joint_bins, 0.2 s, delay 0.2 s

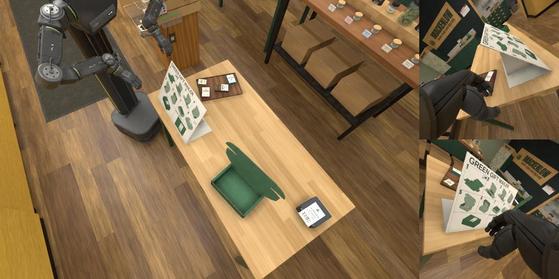R joints 72 59 -118 137 2 -65 95, 383 -158 201, 12 4 -99, 97 20 12, 31, tips 13 17 104, 18 61 106, 3 61 106, -10 62 102, -23 63 92. L joints 15 54 -53 136 7 -70 60, 385 146 201, 10 -4 -99, -97 20 -11, 31, tips 12 -17 104, 18 -61 105, 3 -61 105, -11 -62 102, -23 -64 92. Torso joints 911. Base. Camera 1173 -712 1219, -20 39 -90, 88 48 1

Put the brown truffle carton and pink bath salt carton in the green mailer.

128 128 128 128 128 128 128 99 128 128 128 128 128 128 128 128 128 128 128 128 128 128 128 128 128 128 128 128 128 128 97 128 128 128 128 128 128 128 128 128 128 128 128 128 128 128 128 132 177 116
